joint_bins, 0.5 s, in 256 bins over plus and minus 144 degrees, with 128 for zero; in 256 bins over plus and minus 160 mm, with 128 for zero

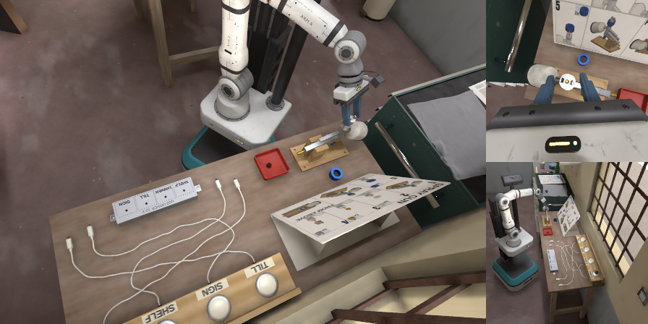R joints -88 -12 112 -10 48 -161, 102 443 212, 15 52 -84, 96 -27 0, 44. Torso joints 281. Base. Camera 771 348 902, -43 -14 -89, -52 84 12

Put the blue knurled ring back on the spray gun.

130 131 119 130 135 127 131 128 128 128 128
